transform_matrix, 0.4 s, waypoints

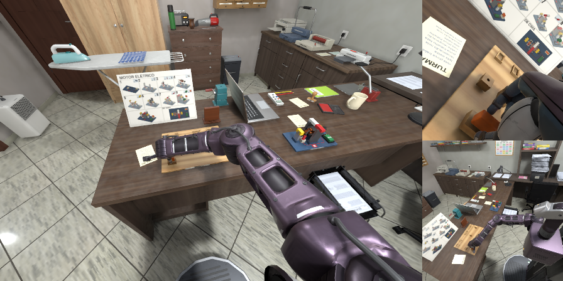R 592 73 50, 0 0 -100, 100 0 0, 14, tips 13 21 105, 13 58 105, 5 37 62, -8 34 55, -18 33 50. Base. Head -13 46. Camera 130 -18 613, 68 -15 -72, -22 -98 0
matrix: 0.005 1.000 0.000 0.592 1.000 -0.005 -0.001 0.073 -0.001 0.000 -1.000 0.050; gripper: 0.014; thumb: 0.013 0.021 0.105; index: 0.013 0.058 0.105; middle: 0.005 0.037 0.062; ring: -0.008 0.034 0.055; little: -0.018 0.033 0.050
base: 0.000 0.000 0.000
head: -0.219 0.799

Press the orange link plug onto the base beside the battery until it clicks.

matrix: -0.002 1.000 0.000 0.592 1.000 0.002 0.003 0.073 0.003 0.000 -1.000 0.050; gripper: 0.007; thumb: 0.013 0.027 0.105; index: 0.013 0.053 0.105; middle: 0.005 0.036 0.062; little: -0.017 0.033 0.050
